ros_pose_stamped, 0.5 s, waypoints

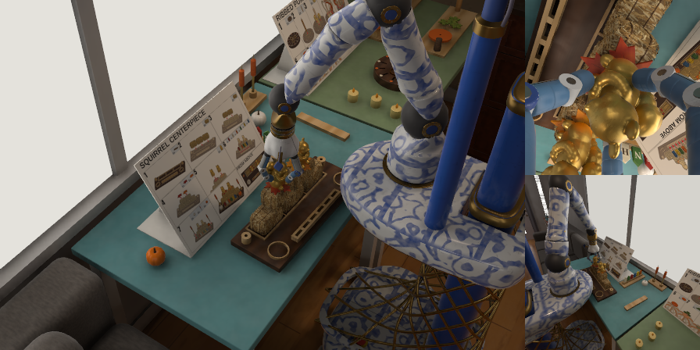R 350 191 174, 3 -1 -100, 100 -6 3, 37, tips 0 -25 146, 23 13 146, -24 13 146. Base. Camera -260 1208 1320, 39 -60 -70, -84 -54 -1
pose: {position: {x: 0.3499, y: 0.1910, z: 0.1737}, orientation: {x: 0.729, y: 0.685, z: 0.008, w: 0.015}}
gripper: {position: 0.0372}
thumb: {thumb_x: 0.0000, thumb_y: -0.0255, thumb_z: 0.1456}
index: {index_x: 0.0233, index_y: 0.0135, index_z: 0.1464}
middle: {middle_x: -0.0238, middle_y: 0.0134, middle_z: 0.1460}
base: {forward: 0.0000, left: 0.0000, turn_left: 0.000}

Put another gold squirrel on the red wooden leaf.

pose: {position: {x: 0.3499, y: 0.1913, z: 0.1732}, orientation: {x: 0.728, y: 0.685, z: 0.008, w: 0.015}}
gripper: {position: 0.0415}
thumb: {thumb_x: 0.0000, thumb_y: -0.0285, thumb_z: 0.1459}
index: {index_x: 0.0246, index_y: 0.0146, index_z: 0.1465}
middle: {middle_x: -0.0251, middle_y: 0.0146, middle_z: 0.1461}
